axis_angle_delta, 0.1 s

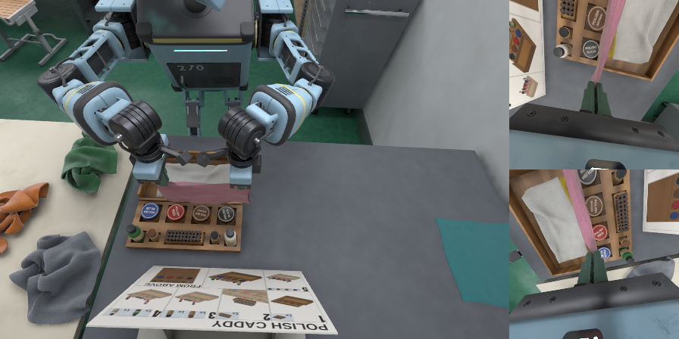R 601 -92 192, 1 0 -100, 99 -11 1, 2. L 621 109 190, 0 0 -100, -100 10 0, 2. Base. Camera 952 92 770, -54 8 -84, 8 100 4

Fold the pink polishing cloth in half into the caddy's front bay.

right position: 0.0 0.0 0.0; rotation: -0.97 0.14 -0.17 0.1; gripper: 0.0
left position: 0.0 0.1 0.0; rotation: 0.87 0.09 0.49 0.1; gripper: 0.0
base: 0.3 -1.9 0.0
